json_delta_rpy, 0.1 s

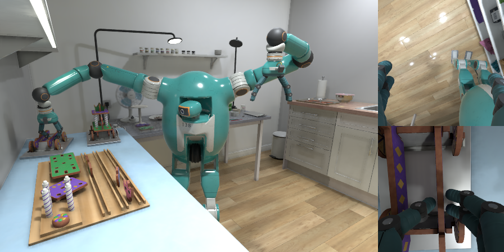R 161 -746 70, -25 -7 -96, -32 95 1, 13, tips 0 -16 146, 12 14 146, -12 14 147. L 316 313 299, 0 0 -100, 0 -100 0, 126, tips 0 75 145, 12 -74 147, -12 -74 147. Base. Camera 1250 3 414, -97 -3 -25, -3 100 0

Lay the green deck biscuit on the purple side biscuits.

{"right": {"grip": 0.16}}
